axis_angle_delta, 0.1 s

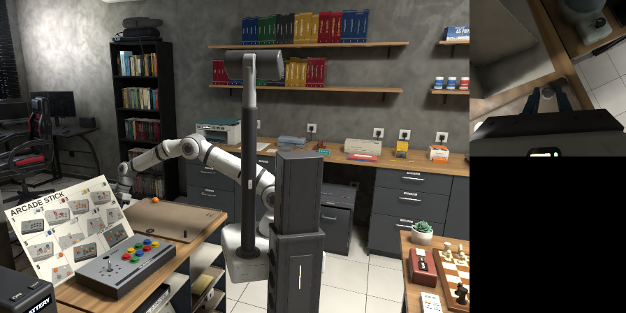R 373 682 848, -23 32 -92, 80 60 1, 32. Base. Camera -1149 393 1533, 95 -17 -27, -18 -98 0

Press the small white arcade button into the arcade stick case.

position: -0.1 -0.1 0.0; gripper: 0.0
base: 0.0 0.0 0.0
